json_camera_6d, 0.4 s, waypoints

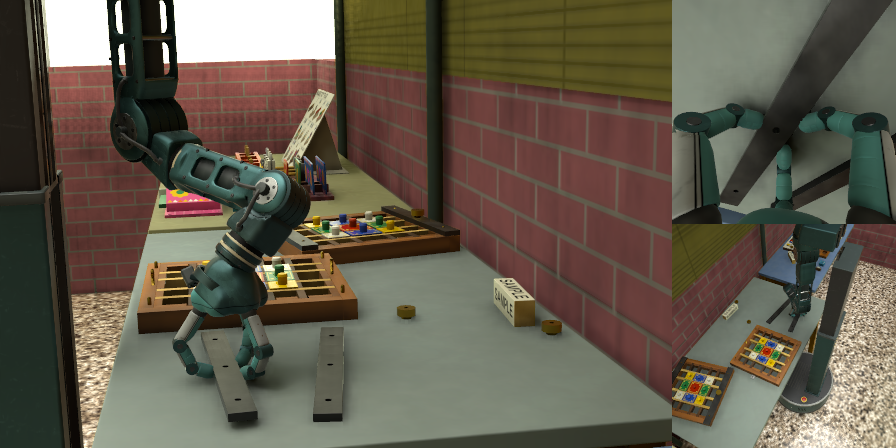R -136 201 1279, 3 98 19, 97 -7 21, 42, tips 0 -33 137, 23 13 136, -24 14 136. Base. Camera 438, -3 -98 -19
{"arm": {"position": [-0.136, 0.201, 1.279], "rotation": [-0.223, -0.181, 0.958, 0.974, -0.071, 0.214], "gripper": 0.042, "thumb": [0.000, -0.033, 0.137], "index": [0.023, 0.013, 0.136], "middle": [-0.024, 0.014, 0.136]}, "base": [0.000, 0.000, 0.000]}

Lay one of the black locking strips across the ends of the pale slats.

{"arm": {"position": [-0.094, 0.156, 1.300], "rotation": [-0.226, -0.207, 0.952, 0.958, -0.226, 0.178], "gripper": 0.027, "thumb": [0.000, -0.022, 0.133], "index": [0.020, 0.008, 0.133], "middle": [-0.021, 0.009, 0.133]}, "base": [0.000, 0.000, 0.000]}
